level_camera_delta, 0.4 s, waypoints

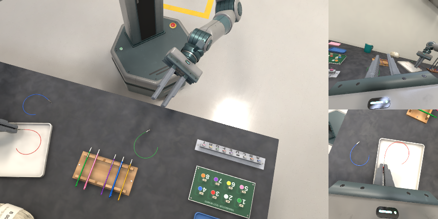R -527 867 255, 31 95 4, -1 4 -100, 4. L -14 761 320, -53 0 -85, -76 -46 47, 28. Camera 1775, 0 94 35, 100 0 0

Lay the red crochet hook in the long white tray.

R501512501500500500496 L500500499500500500500
